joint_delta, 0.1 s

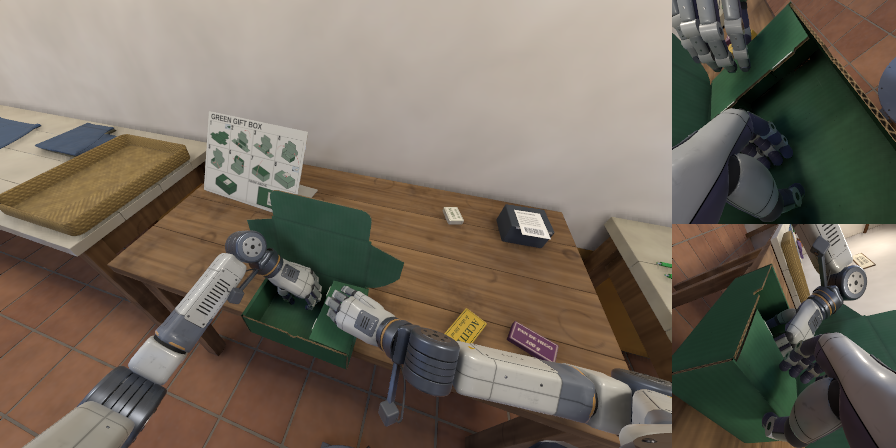R joints 15 48 -62 139 -8 -55 15, 387 -77 91, 58 -5 -81, 44 86 26, 52, tips 15 18 124, 21 85 126, 4 86 125, -12 85 121, -28 86 109. L joints 31 17 -37 88 67 -89 -73, 474 40 17, 6 -3 -100, 35 93 -1, 30, tips 16 -23 124, 21 -68 125, 4 -68 125, -13 -69 122, -28 -71 109. Torso joints 705. Base. Head -7 45. Camera 126 -10 640, 71 -9 -70, -12 -99 0

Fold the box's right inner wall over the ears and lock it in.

R564463482482586407441487t500507499i500491500m500493500r500495500l500495500 L494497499475501512478485t499496500i500501500m500499500r500500500l500499500 T499 B500500500
